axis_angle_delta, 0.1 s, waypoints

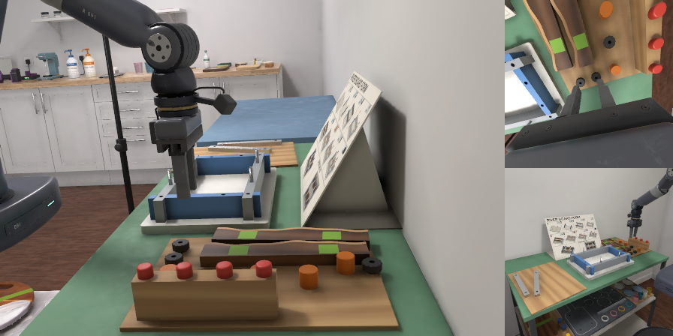R 536 -96 143, 0 0 -100, 0 -100 0, 33. Base. Camera 736 -791 379, -12 95 -28, 99 11 -7

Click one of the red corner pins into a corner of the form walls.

position: 0.1 -0.1 0.6; rotation: 0.22 -0.93 -0.30 0.8
base: 0.0 -0.1 0.0
